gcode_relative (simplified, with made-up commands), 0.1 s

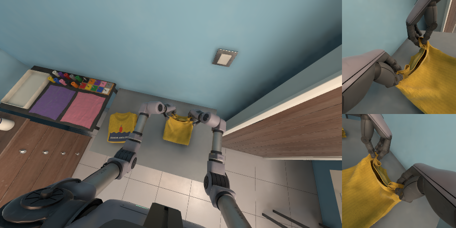R 510 -62 112, -18 10 -98, 85 52 -11, 0, tips 16 48 120, 22 61 126, 5 61 126, -11 53 122, -30 54 109. L 506 84 112, -18 -12 -98, -87 48 11, 0, tips 16 -47 122, 22 -60 126, 5 -58 126, -11 -51 121, -29 -52 110. Base. Camera 214 14 915, 35 9 -93, 25 -97 0

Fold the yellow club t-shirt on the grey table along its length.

T1 G91 G1 X3.0 Y0.1 Z-6.8 A-0.2 B0.4 C0.0 S0.0
T2 G91 G1 X3.3 Y0.0 Z-7.0
T2 M100 (index) 0.0 1.6 -1.1
